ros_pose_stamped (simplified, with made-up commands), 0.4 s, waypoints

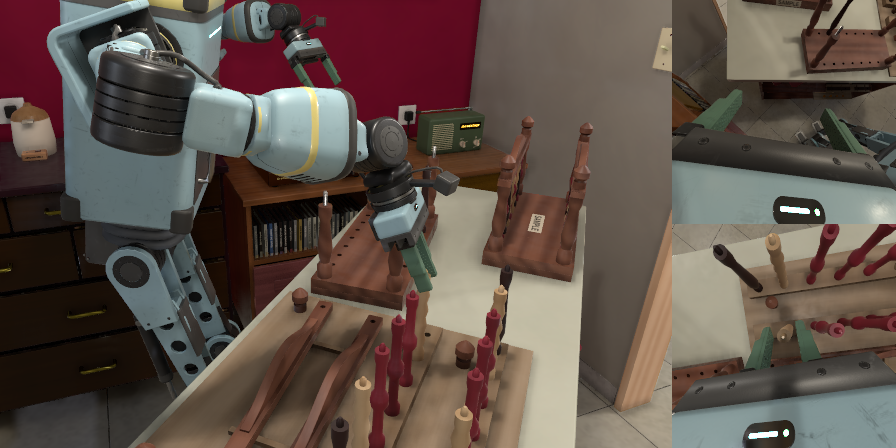R 451 -478 173, 39 -16 -91, -37 -93 1, 32. L 339 350 296, 49 -42 -76, -64 -77 0, 110. Base. Camera 265 -1178 585, 7 90 -42, 100 -7 2
right_pose: {position: {x: 0.4513, y: -0.4783, z: 0.1730}, orientation: {x: 0.959, y: -0.184, z: 0.212, w: 0.045}}
right_gripper: {position: 0.0323}
left_pose: {position: {x: 0.3388, y: 0.3505, z: 0.2961}, orientation: {x: 0.883, y: -0.321, z: 0.322, w: 0.119}}
left_gripper: {position: 0.1100}
base: {forward: 0.0000, left: 0.0000, turn_left: 0.000}

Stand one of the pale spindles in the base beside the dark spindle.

right_pose: {position: {x: 0.4513, y: -0.4783, z: 0.1630}, orientation: {x: 0.958, y: -0.184, z: 0.213, w: 0.044}}
left_pose: {position: {x: 0.3390, y: 0.3506, z: 0.2971}, orientation: {x: 0.883, y: -0.321, z: 0.322, w: 0.119}}
base: {forward: -0.0007, left: -0.0004, turn_left: 0.000}
